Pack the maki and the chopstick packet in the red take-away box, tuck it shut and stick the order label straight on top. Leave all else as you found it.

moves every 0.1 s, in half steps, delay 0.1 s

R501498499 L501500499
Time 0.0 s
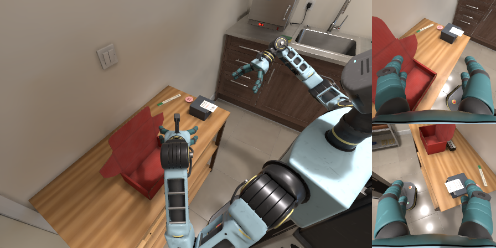C549 R573627433438565456439495579112t519434631i519566631m481566631r481434631e663627418 L494628353500560580600500500112t519566631i519434631m481434631r481566631e506652259

R500498497
R493494496496504501500
R483488491490510504500
R469480489480516508500e500498500
R456470484472524511500e504492501
R442458482460532514500e504492501
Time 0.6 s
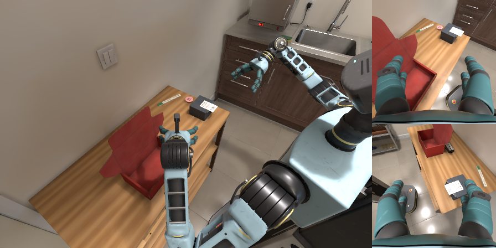C549 R570625432434560456444499583112t519434631i519566631m481566631r481434631e663626418 L494628353500560580600500501112t519566631i519434631m481434631r481566631e506651259

R434446479446538517500e504494501
R425436479432544520500e504492501
R421426483417548521500e504492501
R421416491401552520500e506494500
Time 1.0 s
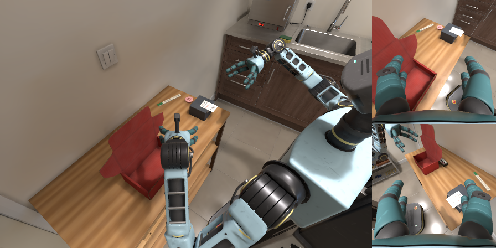C549 R558616429420541456461521590112t519434631i519566631m481566631r481434631e663625419 L494628353500560580600500501112t519566631i519434631m481434631r481566631e505651259

R424412503384556520500e506494500
R431412518367556520500e506494500
R438418540351556521500e508492500
R450432564339556522500e508492500
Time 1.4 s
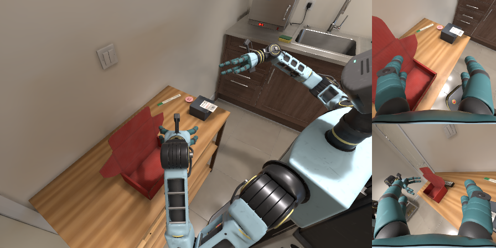C549 R545601430406507467481570568112t519434631i519566631m481566631r481434631e663623419 L494628353500560580600500501112t519566631i519434631m481434631r481566631e506652259

R465454586329556524500
R480478602323558529500
R496506612323558535500
R514528616326562544500e493500501
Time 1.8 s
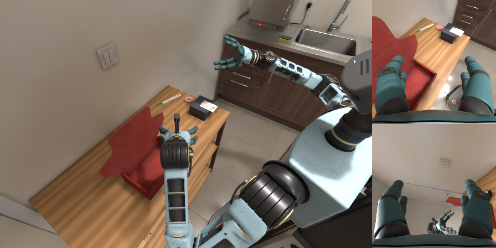C549 R539593444402479506479597489112t519434631i519566631m481566631r481434631e664622419 L494628353500560580600500501112t519566631i519434631m481434631r481566631e505652259

R531544616332566552500e484502504
R547546612336570565500e470504507
R558540615337576580500e449510511
R562530622325582602500e415518514
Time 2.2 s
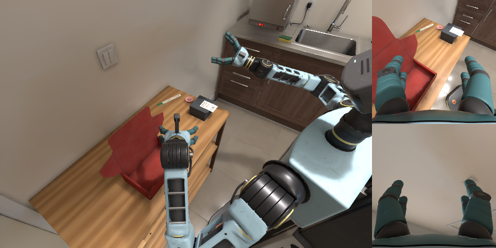C549 R544599464421483558441543432112t519434631i519566631m481566631r481434631e661623420 L494628353500560580600500501112t519566631i519434631m481434631r481566631e506651259

R552530617303584620500e377524513
R527544589288576627500e352528504
R493566538283560620500e344530491
R465586482289542606500e354528479
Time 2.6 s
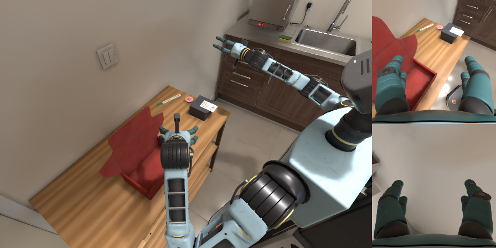C549 R552605484453525585426436478112t519434631i519566631m481566631r481434631e641627421 L494628353500560580600500501112t519566631i519434631m481434631r481566631e505651259

R453594439303528589500e374528470 L503498497
R460596421322520571500e401532463
R482598428346516555500e431540462
R510602451371520541500e459548462
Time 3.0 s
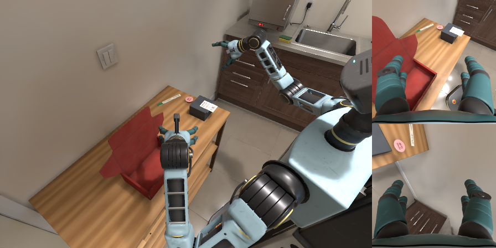C549 R545621475438569538468434568112t519434631i519566631m481566631r481434631e624632416 L494628353500560580600500501112t519566631i519434631m481434631r481566631e506652259

R538608476397526530500e484556465
R557610497419530518500e503556469
R568604509436532510500e513550473
R566592513453528504500e517542477
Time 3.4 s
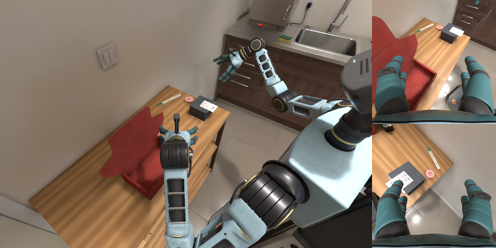C549 R550638470428570505487480597112t519434631i519566631m481566631r481434631e623641411 L494628353500560580600500500112t519566631i519434631m481434631r481566631e506652259

R557572511466524500500e516532482
R541550507479516499500e511520489
R524526504
R511510500496504499500
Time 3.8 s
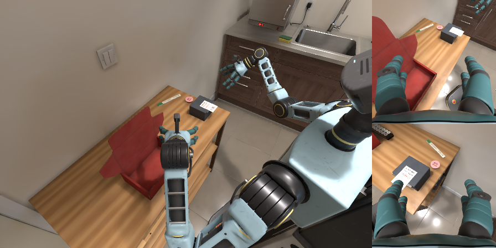C549 R559650472428569501500499600112t519434631i519566631m481566631r481434631e625646408 L494628353500560580600500500112t519566631i519434631m481434631r481566631e506652259

hold
hold
hold
hold
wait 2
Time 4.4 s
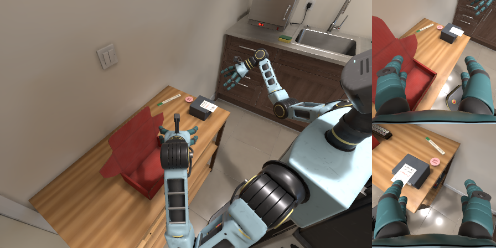C549 R559650472428570501501500600112t519434631i519566631m481566631r481434631e625646408 L494628353500560580600500500112t519566631i519434631m481434631r481566631e506652259

R504496499
hold
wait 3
B500499504
B501497512
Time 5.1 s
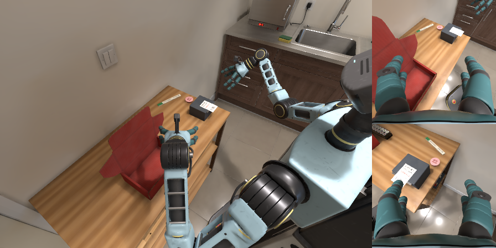C549 R560650472428570501501500600112t519434631i519566631m481566631r481434631e625646408 L494628353500560580600500501112t519566631i519434631m481434631r481566631e506652259

B503494522
B504491532
B505489542
B507487551
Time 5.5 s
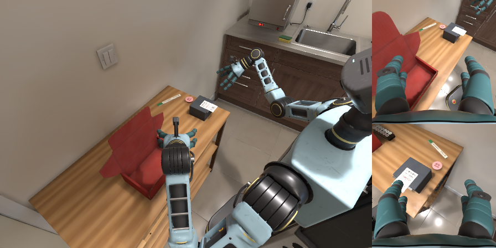C549 R549650471428570496494500600112t519434631i519566631m481566631r481434631e618646413 L493628348494560580600499508112t519566631i519434631m481434631r481566631e512652253

B508484559
B509482566
B509481572
B510480578
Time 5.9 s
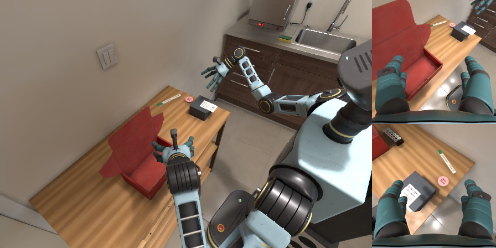C549 R525650465430570483477500597112t519434631i519566631m481566631r481434631e601646420 L490628334481560578597500525112t519566631i519434631m481434631r481566631e526652244

B511479582
B512478585
B512477585
B512477585
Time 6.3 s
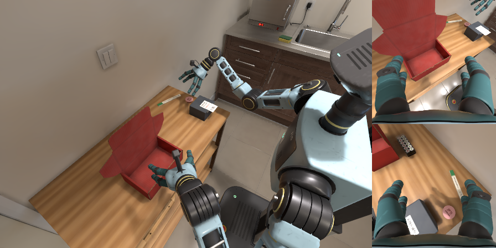C549 R494650451436570468455500589112t519434631i519566631m481566631r481434631e579646425 L491628315463560571589500547112t519566631i519434631m481434631r481566631e547652236

B511478584
B511479582
B510480578
B510481573
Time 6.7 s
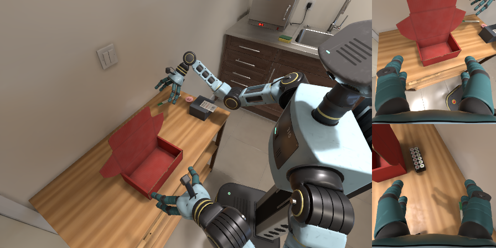C549 R467650430446570453435500576112t519434631i519566631m481566631r481434631e556646425 L496628298447560560575500566112t519566631i519434631m481434631r481566631e569652234

B509483567
B508484560
B506486552
B505489543
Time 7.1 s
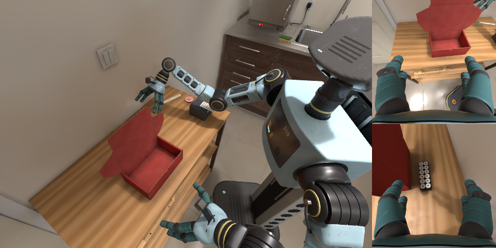C549 R450650409455570444422500563112t519434631i519566631m481566631r481434631e539646421 L503628284437560550562500579112t519566631i519434631m481434631r481566631e586652235

B504491533
B503494523
B502497512
hold
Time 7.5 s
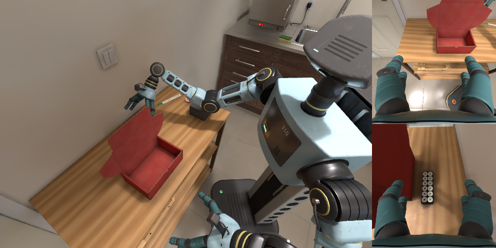C549 R443650399460570440417500556112t519434631i519566631m481566631r481434631e532646418 L507628279433560544554500584112t519566631i519434631m481434631r481566631e592652237

hold
hold
hold
hold
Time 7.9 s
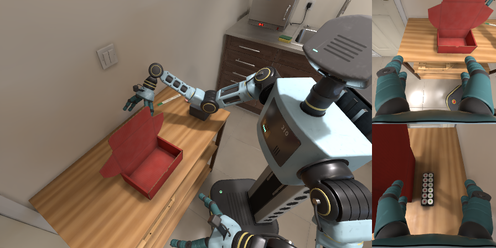C549 R443650398460570440417500556112t519434631i519566631m481566631r481434631e532646418 L507628279433560544554500584112t519566631i519434631m481434631r481566631e592652236

hold
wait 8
R504524487t500512500i500488500m500488500r500512500
R503550472
R504586453t500511500i500489500m500489500r500511500
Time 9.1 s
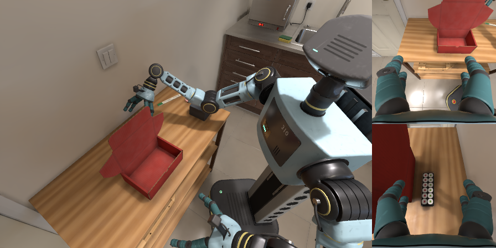C549 R443653397460570440417500556098t519443632i519558632m481558632r481442632e533648417 L507628279433560544554500584112t519566631i519434631m481434631r481566631e592652236

R504602442500498500500t500506499i500490499m500490499r500510499
R506602443t500506500i500491501m500491501r500509501
R506586452t500503500i500497500m500497500r500503500
R506554469t500507500i500490500m500490500r500510500
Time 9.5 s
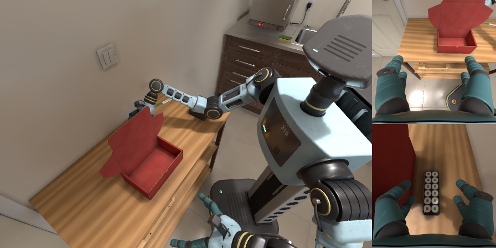C549 R444669388461570440416500555081t519451631i519548632m481548632r481452632e538653413 L507628278433560544554500584112t519566631i519434631m481434631r481566631e592652236

R504528484t500515500i500478499m500478499r500522499
Rt500504500i500495500m500495500r500505500
Rt500495499i500508499m500508499r500492499
Rt500491500
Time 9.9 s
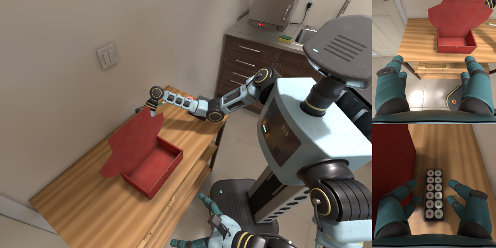C549 R444672386461570440416500555066t519457631i519539632m481539632r481461632e539655412 L507628279433560544554500584112t519566631i519434631m481434631r481566631e592652236

hold
Rt500499500i500502500m500502500r500498500
R500506500t500496500i500506500m500505500r500494500
R497518494i500505500m500505500r500495500
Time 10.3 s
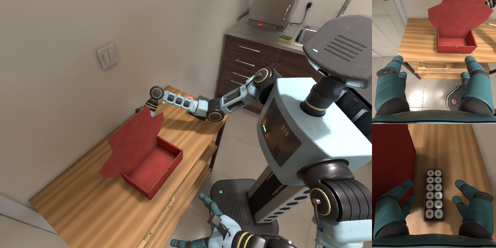C549 R444673386461570440416500555080t519452631i519548631m481548631r481452631e539655412 L507628279433560544554500584112t519566631i519434631m481434631r481566631e592652236

R493528490499502501500
R492534486
R493528490
hold
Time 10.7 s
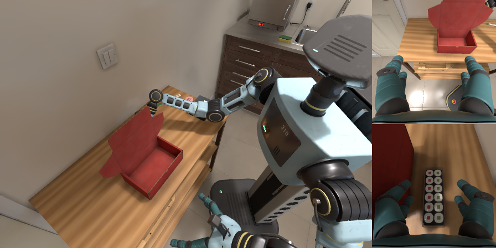C549 R442677384460569440417500555087t519448631i519552631m481552631r481448631e539655411 L507628279433560544554500584112t519566631i519434631m481434631r481566631e592652236

R500506497
hold
hold
hold
R499510496i500499500m500498500r500501500
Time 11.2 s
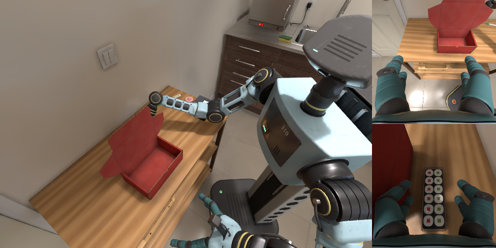C549 R442678383460569440417500556087t519448631i519552631m481552631r481448631e539655410 L507628279433560544554500584112t519566631i519434631m481434631r481566631e592652236

R496520493t500505501i500491501m500491501r500509501
R493530487t500503500i500497500m500497500r500503500
R492532486t500506501i500491501m500491501r500509501
R493534484t500500499i500502500m500502500r500498500
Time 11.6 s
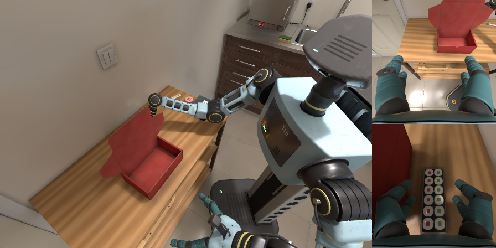C549 R441682382460569440417500556079t519452632i519547631m481547631r481453631e539655409 L507628279433560544554500584112t519566631i519434631m481434631r481566631e592652236

R493530487
R496520490
R499510496
Rt500499500
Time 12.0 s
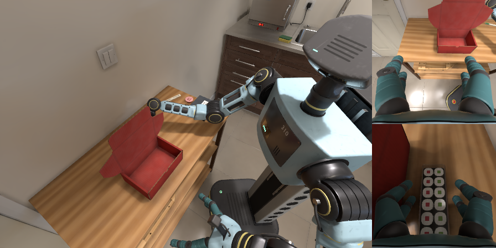C549 R440686380460569440417500556081t519452631i519548632m481548632r481452632e538654408 L507628278433560544554500584112t519566631i519434631m481434631r481566631e592652236

hold
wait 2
Rt500509494i500492493m500491492r500508493
Rt500513488i500489489m500489489r500510489
Rt500514486i500484484m500485484r500516484
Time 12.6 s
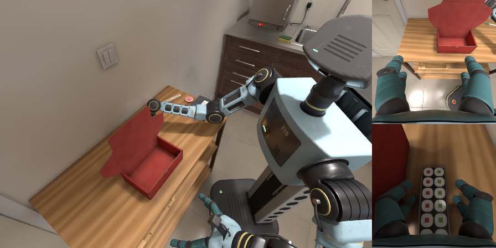C549 R440687380460569440417500556072t519456628i519545629m481544628r481455629e538654408 L507628278433560544554500584112t519566631i519434631m481434631r481566631e592652236

Rt500506492i500494492m500494492r500506492
Rt500505495i500495494m500495494r500506494
Rt500500501i500500501m500499501r500501501
Rt500503500i500494500m500493500r500507500
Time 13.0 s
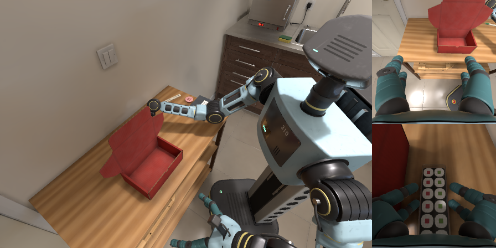C549 R440687380460569440417500556050t519467617i519534618m481535618r481465618e538654408 L507628279433560544554500584112t519566631i519434631m481434631r481566631e592652236

Rt500506499i500489499m500487498r500513498
Rt500508498i500487498m500485497r500516497
Rt500506498i500490497m500484496r500516496
Rt500503500i500495499m500486497r500514497
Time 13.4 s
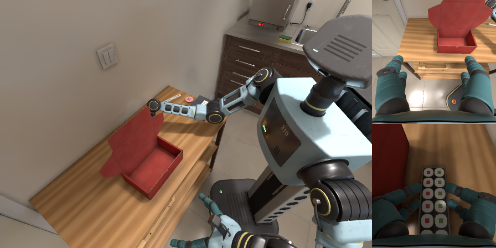C549 R440687380460569440417500556031t519474615i519522617m481534619r481466619e538654408 L507628279433560544554500584112t519566631i519434631m481434631r481566631e592652236

Rt500500501i500500501m500487497r500513497
Rt500498501i500503501m500489497r500511497
Rt500494499i500510499m500497495r500503495
Rm500496494r500504494
Ri500507498r500505493
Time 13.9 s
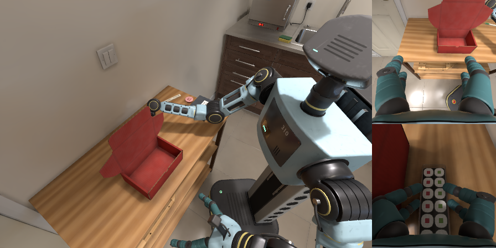C549 R440687380460569440417500556039t519471616i519526616m481534617r481465618e538654408 L507628279433560544554500584112t519566631i519434631m481434631r481566631e592652236

Rm500495495
Rr500506494
R508488508m500494494
R516474521r500506494
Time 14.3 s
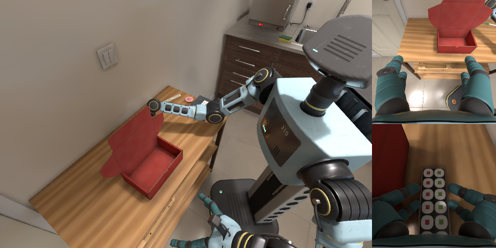C549 R440687380460569440417500556046t519469615i519531615m481534617r481466616e538654408 L507628279433560544554500584112t519566631i519434631m481434631r481566631e592652236

R531464551r500506493
R551468582m500493493r500507493
R566478609
R578486623m500492492r500507492
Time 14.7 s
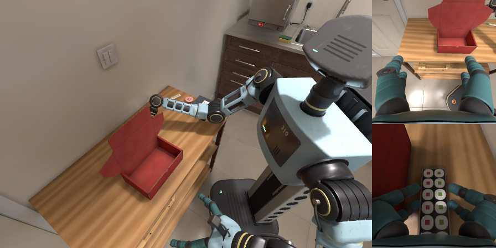C549 R445682388459569440417500556046t519469615i519531615m481534617r481467616e543658414 L507628278433560544554499584112t519566631i519434631m481434631r481566631e592652236

R579488627r500508492
R579488630m500491492
R585484622
R596476608m500491491r500509491
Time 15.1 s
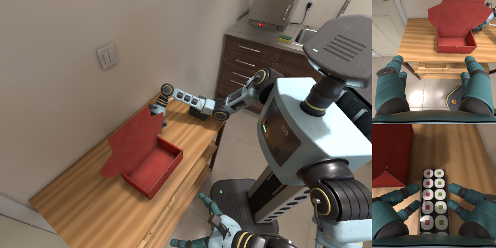C549 R457680408459569440417500556046t519469615i519531615m481533616r481467616e552662423 L507628279433560544554499584112t519566631i519434631m481434631r481566631e592652236

R607464571m500490491
R616452523m500490490
R619442478r500510490e586526513
R619436446e593520523
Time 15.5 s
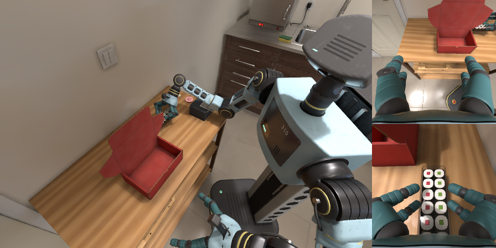C549 R474675418459569440417499556046t519469615i519531615m481533616r481467616e565666427 L507628279433560544554500584112t519566631i519434631m481434631r481566631e592651236

R613434427m500489489e592508535
R603436411r500511489e578504530
R578444394e545504511
R541458377e506506489
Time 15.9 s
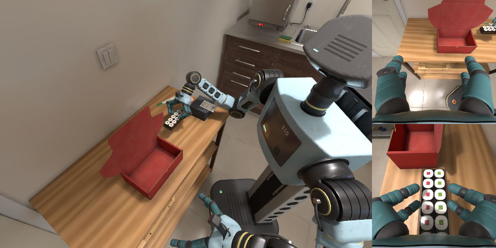C549 R491664407459569441418499557046t519469615i519531615m481533616r481467616e578668431 L507628279433560544554500584112t519566631i519434631m481434631r481566631e592651236

R497474367m500488488r500512488e468506473
R462488366e439502462
R438496370e424498455
R428502371e418494446
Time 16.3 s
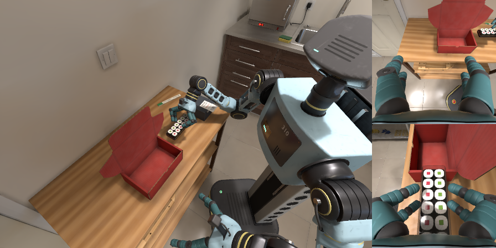C549 R490661386460570441417500556046t519469615i519531615m481533616r481467616e571668426 L507628279433560544554500584112t519566631i519434631m481434631r481566631e592651236

R422504374499498501500e415490441
R422504374e418486435
R422504374
R422504374
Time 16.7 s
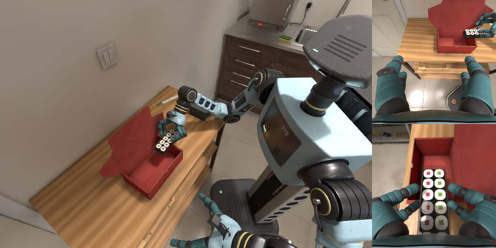C549 R477662366461570440416501555046t519469615i519531615m481533616r481467616e558666416 L507628279433560544554500584112t519566631i519434631m481434631r481566631e592651236

R429504384
R439502402500500503500
R459500431
R477498460
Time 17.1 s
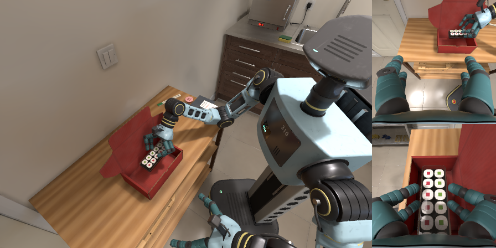C549 R466663348461570440416501554046t519469615i519531615m481533616r481467616e548662406 L507628278433560544554500584112t519566631i519434631m481434631r481566631e592652236

Rm500487488
Rr500513488
hold
R501498501500500500500
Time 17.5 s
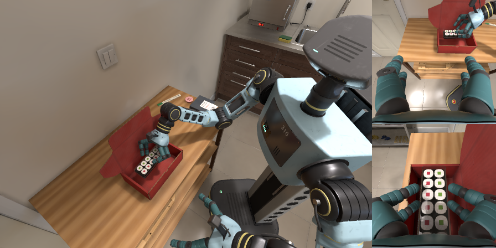C549 R464663344460569440416500555046t519469615i519531615m481533616r481467616e547661405 L507628278433560544554500584112t519566631i519434631m481434631r481566631e592652236

R501504501
R500522503
R500546503
R500570503
R501584501
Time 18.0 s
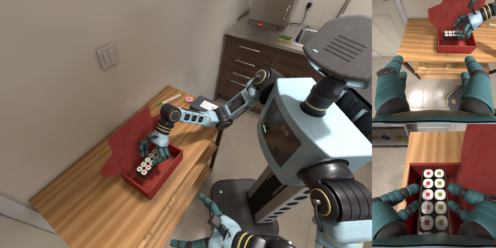C549 R463667344461569440416500555046t519469615i519531615m481533616r481467616e549663405 L507628278433560544554499584112t519566631i519434631m481434631r481566631e592652236

R501586501
R503582503
R503564503
R503548503
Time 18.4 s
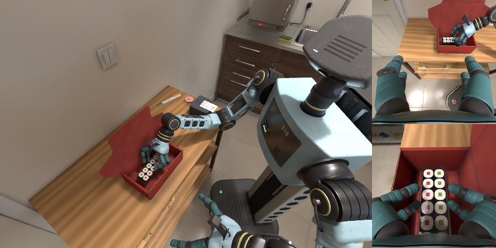C549 R463681344461569440416500554046t519469615i519531615m481533616r481467616e553665406 L507628278433560544554500584112t519566631i519434631m481434631r481566631e592652236

R503526503
hold
Rm500486488r500514488
hold
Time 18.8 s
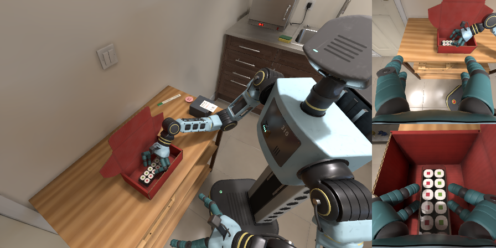C549 R463686344461569440416500555046t519469615i519531615m481533616r481467616e554666406 L507628278433560544554500584112t519566631i519434631m481434631r481566631e592652236

hold
Rt500490511i500511512m500494506r500506506
Rt500492511m500495508r500505508
Ri500509510m500495510r500505510
Rt500496504m500496508r500504508
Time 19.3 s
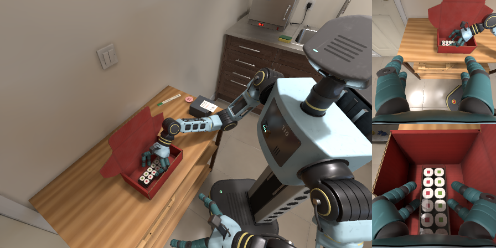C549 R463685344461569440416500555064t519461625i519541626m481535624r481465624e554666406 L507628278433560544554500584112t519566631i519434631m481434631r481566631e592652236

Rt500497502m500498505r500502505
Rm500499503r500501503
Rm500500502r500500502
Rm500501501r500499501
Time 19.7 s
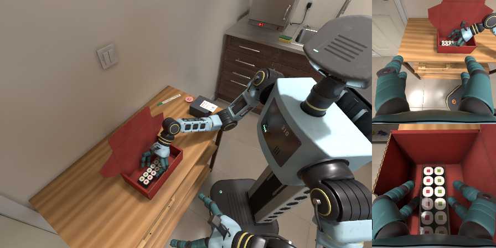C549 R463686344461569440416500555068t519458627i519542627m481536630r481464630e554666406 L507628278433560544554500584112t519566631i519434631m481434631r481566631e592652236

Rm500503500r500498500
Rm500504499r500497499
R501484501m500505498r500495498
R501458501m500504498
R501426501
R501402501
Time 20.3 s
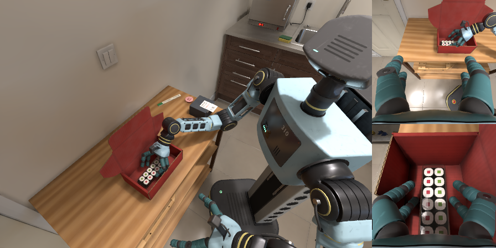C549 R463682344461569440416500555068t519458627i519542627m481541628r481459628e553665406 L507628278433560544554500584112t519566631i519434631m481434631r481566631e592652236

R516396518m500501500
R538408547
R564428578
R580446601
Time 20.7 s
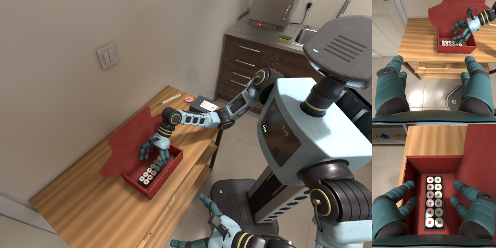C549 R466667348460569440416500555068t519458627i519542627m481542627r481458628e552664409 L507628278433560544554499584112t519566631i519434631m481434631r481566631e592652236

R589462612
R589472617
R585482622
R580490626
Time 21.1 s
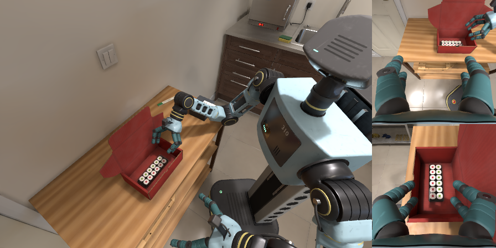C549 R480660365460569440417500555068t519458627i519542627m481542628r481458628e562668419 L507628279433560544554499584112t519566631i519434631m481434631r481566631e592652236

R573502630501500499500
R563514634501502499500
R545526639501504499500
R524538640501506499500
